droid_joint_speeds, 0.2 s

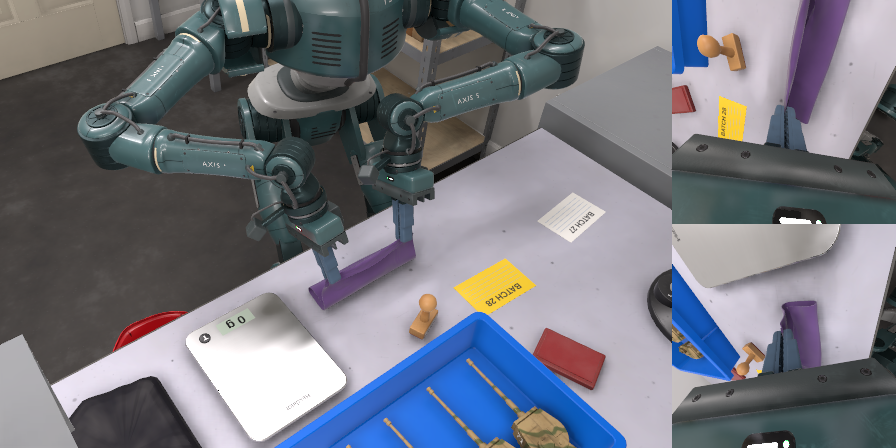R joints 73 54 -73 110 74 -76 131, 495 -193 69, 31 21 -93, -91 -21 -35, 2. L joints 93 10 -97 101 69 -81 16, 453 -41 69, 38 -4 -92, -91 -21 -36, 3. Torso joints 260. Base. Camera 1103 -454 846, -65 28 -71, 37 93 3

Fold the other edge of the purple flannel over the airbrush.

[-0.40, 0.52, -0.02, 0.72, -0.69, 0.66, 0.33, 0.97, -0.01, -0.23, -0.33, 0.46, -0.69, -0.22, 0.75, 0.97, 0.000, 0.000, 0.000, 0.00]
